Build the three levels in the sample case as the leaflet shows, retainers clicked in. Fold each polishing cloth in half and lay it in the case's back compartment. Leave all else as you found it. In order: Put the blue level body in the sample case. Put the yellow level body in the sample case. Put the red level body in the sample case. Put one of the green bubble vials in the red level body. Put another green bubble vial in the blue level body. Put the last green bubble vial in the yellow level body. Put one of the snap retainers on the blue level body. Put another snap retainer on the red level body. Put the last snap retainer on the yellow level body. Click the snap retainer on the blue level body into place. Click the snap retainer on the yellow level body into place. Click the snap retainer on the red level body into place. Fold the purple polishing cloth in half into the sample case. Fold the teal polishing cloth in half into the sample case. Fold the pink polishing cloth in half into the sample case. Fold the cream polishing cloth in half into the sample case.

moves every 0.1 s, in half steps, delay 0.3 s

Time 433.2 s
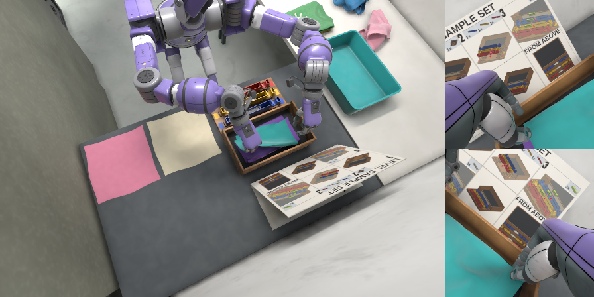C572 R534710321506599491553489416000t515539626i517552626m506545563r490543556e445677364 L580706339487599493472504596011t515472624i515434626m506457574r490460566e591686436

L497496516
L495494526
L492492534
L491492535
L492492534
L494494528
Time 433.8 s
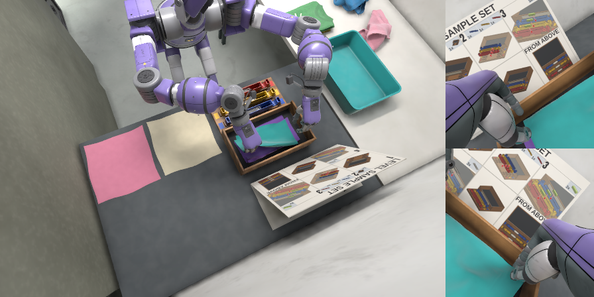C572 R534710321506599491553489416000t515539626i517552626m506545563r490543556e445677364 L579705343488599493472504596011t515472624i515434626m506457574r490460566e592687440

L496496520
L498498510
hold
hold
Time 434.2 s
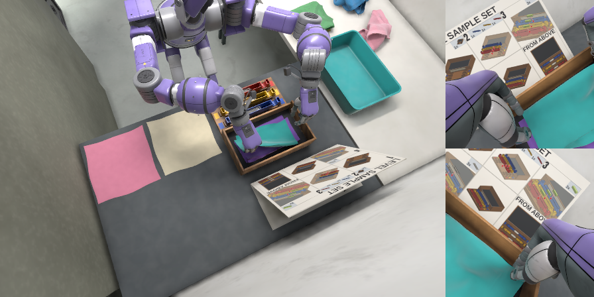C572 R534710321506599491553489416000t515539626i517552626m506545563r490543556e445677364 L578704349488599492472504596011t515472624i515434626m506457574r490460566e594687444

L500500500
R501500498
R502504496
R502510494
R502516490
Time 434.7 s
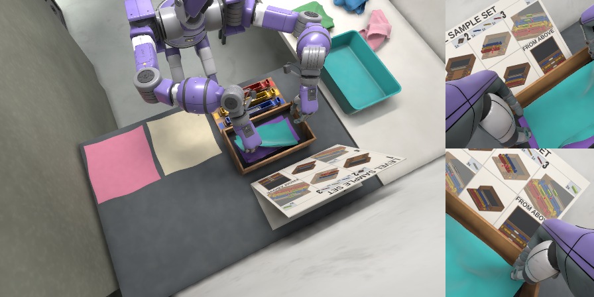C572 R534710321505599491553489416000t515539626i517552626m506545563r490543556e445677364 L577704351487599493472504596011t515472624i515434626m506457574r490460566e594687445

R501520487
R503526484
R503528484
R503530484
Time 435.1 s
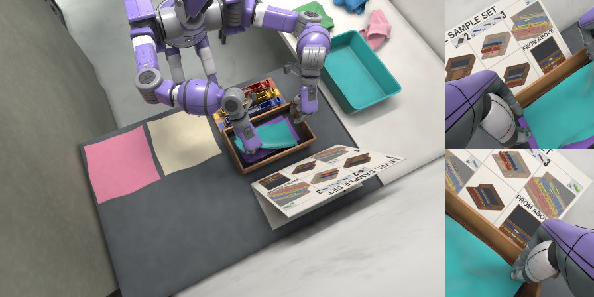C572 R534713319506599491553489416000t515539626i517552626m506545563r490543556e446679364 L577704351487599493472504596011t515472624i515434626m506457574r490460566e594687445

R500530485
R501528487
R499524491
R501520494e500504500
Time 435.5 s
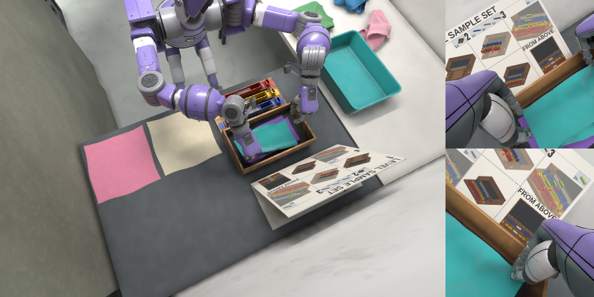C572 R535719316505599491553490416000t515539626i517552626m506545563r490543556e447682363 L577704351487599493472504596011t515472624i515434626m506457574r490460566e594687445

R500516496
hold
hold
hold
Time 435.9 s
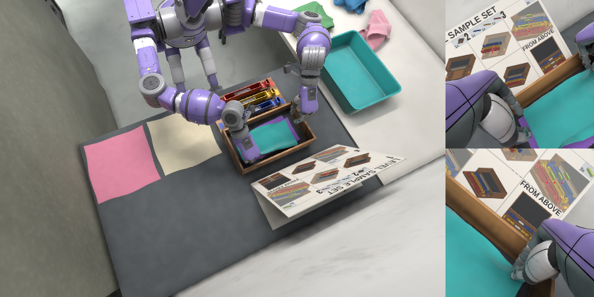C572 R535723314505599491553489416000t515539626i517552626m506545563r490543556e447684363 L577704351487599493472504596011t515472624i515434626m506457574r490460566e594687445

Rt504532485
Rt503523490i504479490m500499503r500499502
Rt501505496i501498497m500498507r500499505
Rt500492499i499511500m500499507r500496508
Rt500489499i498513499m500499508r500498507
Rt500488500i498513500m500500505r500499505
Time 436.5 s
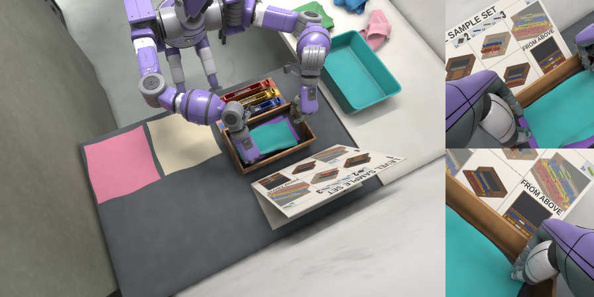C572 R535723314505599491553489416000t515539625i516553626m506544565r490542558e447684363 L577704351487599493472504596011t515472624i515434626m506457574r490460566e594687445

Rt500494500i499506500r500501503
Rt500499500i500501500m500500502
Rr500500501
Ri500499500
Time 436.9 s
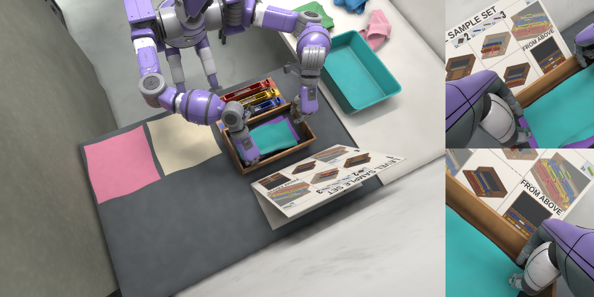C572 R535723314505599491553489416011t515528624i515566625m507543573r490540565e447684363 L577704351487599493472504596011t515472624i515434626m506457574r490460566e594687445

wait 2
R500492500
R500482500
R500472500
R499464502
R498456504
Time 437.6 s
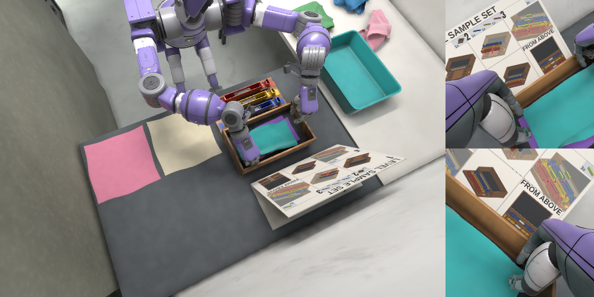C572 R535722314505599491553489416010t515529624i515565625m507543574r490540566e448683363 L577704351487599493472504596011t515472624i515434626m506457574r490460566e594687445

R498452506
R497456507
R496462509
R497470507
